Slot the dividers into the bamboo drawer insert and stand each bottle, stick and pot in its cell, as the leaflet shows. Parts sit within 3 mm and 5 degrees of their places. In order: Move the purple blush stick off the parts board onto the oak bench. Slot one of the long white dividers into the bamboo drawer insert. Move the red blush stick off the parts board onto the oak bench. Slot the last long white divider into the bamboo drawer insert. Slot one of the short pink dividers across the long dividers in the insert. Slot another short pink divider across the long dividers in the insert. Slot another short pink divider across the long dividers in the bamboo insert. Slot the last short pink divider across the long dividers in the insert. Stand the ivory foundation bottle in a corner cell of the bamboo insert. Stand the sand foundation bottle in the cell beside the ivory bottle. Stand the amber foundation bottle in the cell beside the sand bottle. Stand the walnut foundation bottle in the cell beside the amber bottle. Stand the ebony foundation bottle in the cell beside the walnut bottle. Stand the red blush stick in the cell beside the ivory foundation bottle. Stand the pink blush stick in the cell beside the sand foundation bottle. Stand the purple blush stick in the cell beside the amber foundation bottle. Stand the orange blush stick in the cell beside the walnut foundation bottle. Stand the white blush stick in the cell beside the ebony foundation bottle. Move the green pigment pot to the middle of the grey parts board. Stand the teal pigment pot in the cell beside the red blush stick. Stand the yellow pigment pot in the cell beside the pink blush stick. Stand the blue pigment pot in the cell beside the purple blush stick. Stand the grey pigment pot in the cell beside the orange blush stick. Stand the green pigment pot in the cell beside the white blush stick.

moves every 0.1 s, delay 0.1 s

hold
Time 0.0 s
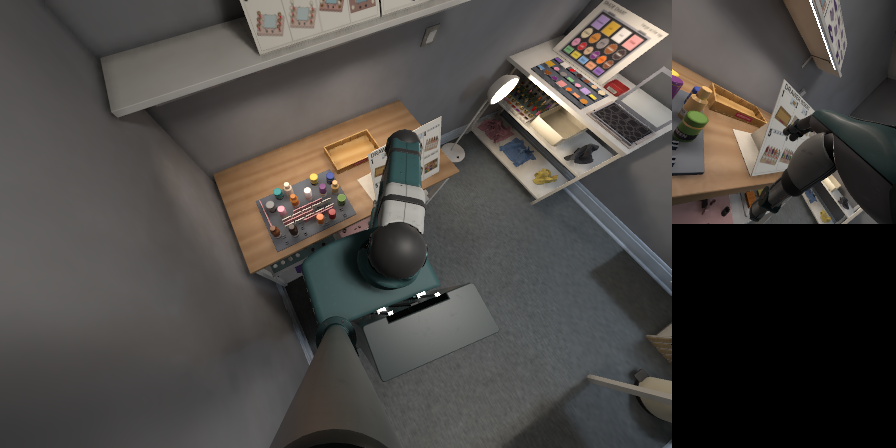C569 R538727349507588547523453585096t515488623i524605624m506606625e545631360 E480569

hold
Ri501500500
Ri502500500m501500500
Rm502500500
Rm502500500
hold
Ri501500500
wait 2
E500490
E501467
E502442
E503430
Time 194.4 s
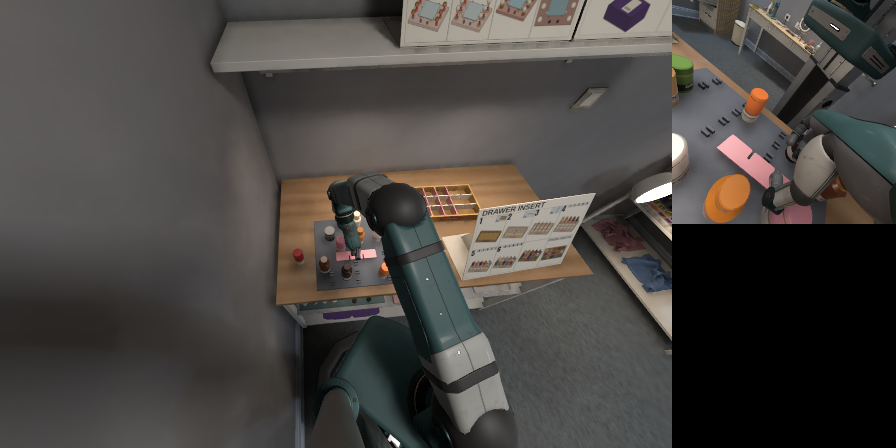C558 R515692343513599506516504401029t516516607i516578608m506544574e523580306 E535558

R500510500
R501505499
hold
R500500500
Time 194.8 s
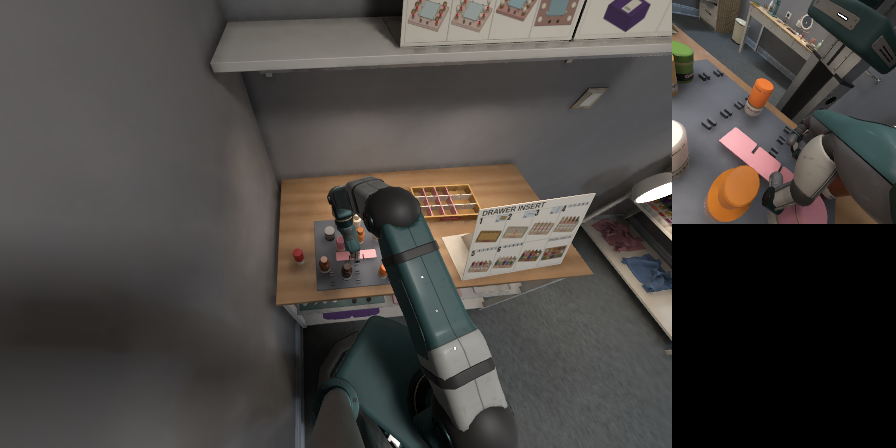C558 R515697342513599506516504401029t516516607i516578608m506544574e522583307 E535558

hold
hold
R501508500
R501516500
R501518500
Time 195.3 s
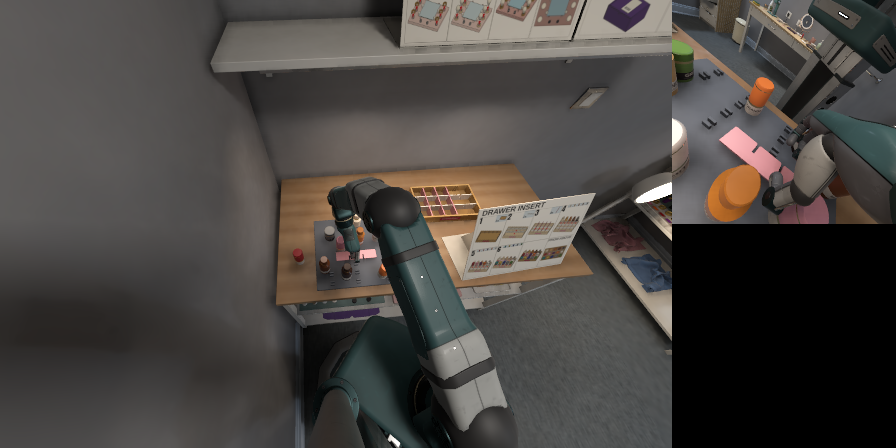C558 R515699343513599506516504401029t516516607i516578608m506544574e522584308 E535558

R500516500
R500514499
R501512499
R501510500
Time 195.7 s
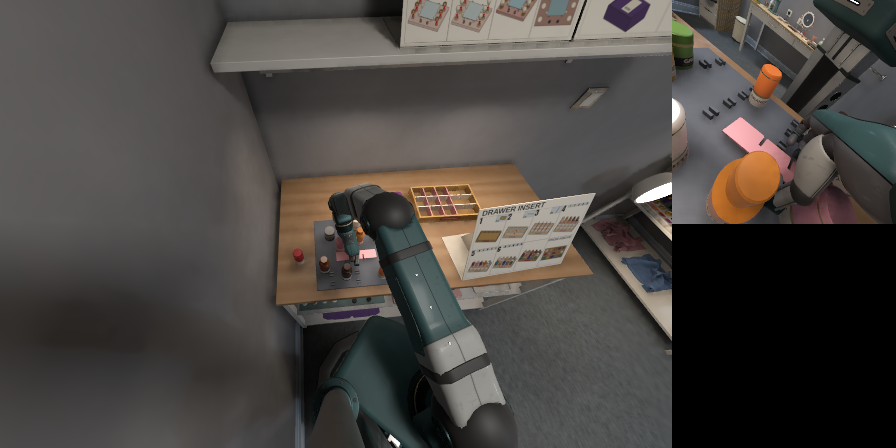C558 R515706342513599506516504401029t516516607i516578608m506544574e522590309 E535558

R500509500
R500505500
R500503500
hold
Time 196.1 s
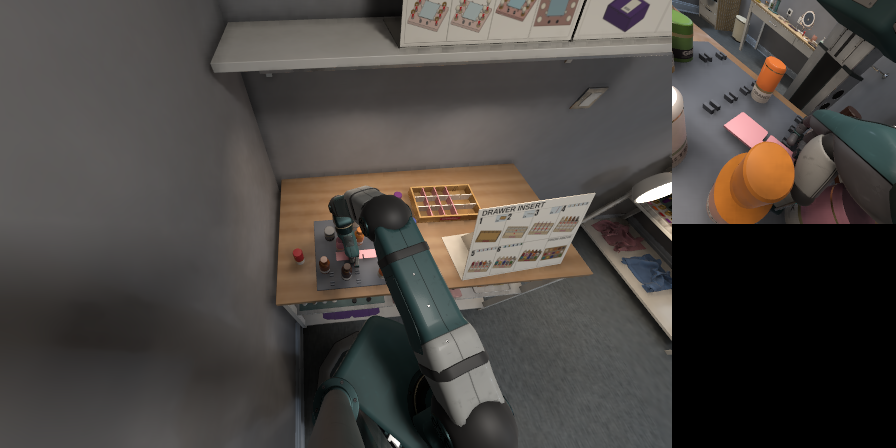C558 R515709343513599506516504401029t516516607i516578607m506544574e521592310 E535558

hold
Rt500505499i500496501
hold
Ri500496501
Rt501503500i501496501
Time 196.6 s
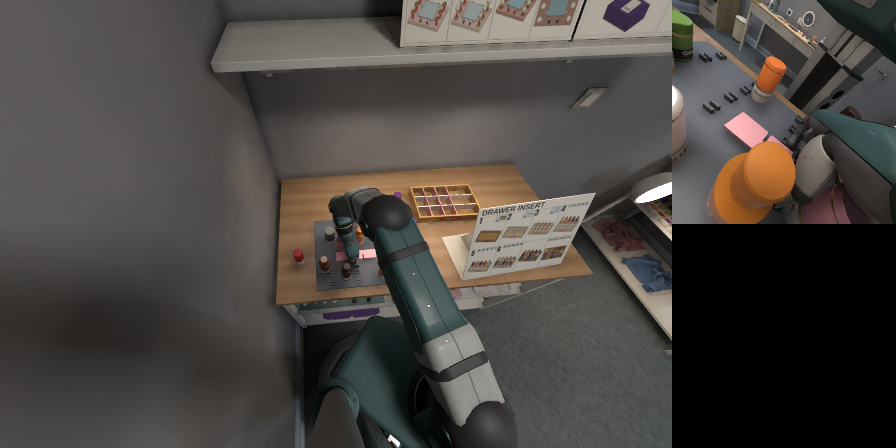C558 R515709342513599506516504401025t516519606i516575607m506544574e521592310 E535558

Ri501496501
Ri500496501
Rt500502500i500496501
Rt500503500i500496501
